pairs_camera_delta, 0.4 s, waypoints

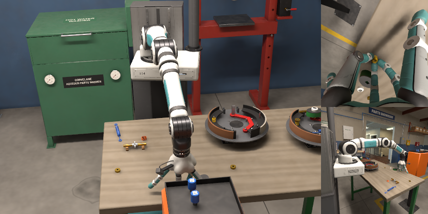R 79 290 1516, 4 88 48, 28 -47 84, 13, tips 0 -15 147, 109 -35 133, 9 12 147, -8 11 147, -112 -37 129. Base. Camera 1006, -4 -88 -48

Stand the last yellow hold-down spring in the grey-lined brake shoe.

grip=-13 thumb thumb_x=+0 thumb_y=+8 thumb_z=-4 index index_x=+1 index_y=-1 index_z=-1 middle middle_x=-4 middle_y=-6 middle_z=-3 ring ring_x=+4 ring_y=-6 ring_z=-4 little little_x=+4 little_y=+2 little_z=+4 | base forward=+0 left=+0 turn_left=+0.0
